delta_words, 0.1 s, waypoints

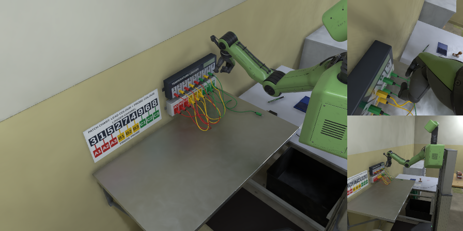R 163 830 1289, -48 88 -5, 67 41 62, 9, tips 18 30 107, 18 65 108, 6 44 74, -10 40 66. Base. Camera 1030, -5 65 76, 100 8 0

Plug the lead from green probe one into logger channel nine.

R right 71 up 4 away 80 tipaway 32 ccw 13 tipleft 3 open 1t500500500i500500500m500501499r500500499 B500500500
